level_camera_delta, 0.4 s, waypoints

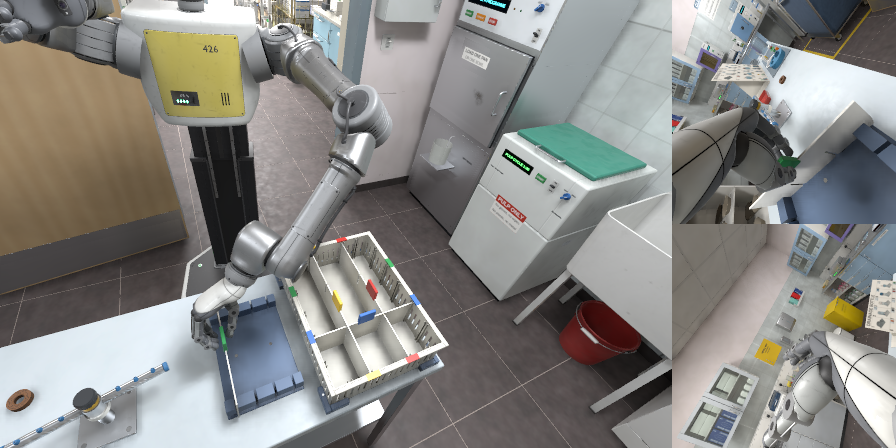R -312 92 448, 80 -14 -58, -57 9 -82, 104, tips 9 -10 133, 25 112 135, 7 113 135, -11 113 131. L -182 680 345, 14 94 -31, 92 -1 40, 15, tips 16 -35 134, 25 -66 136, 6 -67 135, -11 -67 132. Camera 787, 7 68 73, 99 -10 0

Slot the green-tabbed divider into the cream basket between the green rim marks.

R500500500 L500500500500500500485t503482497i498520492m501509500r500506500
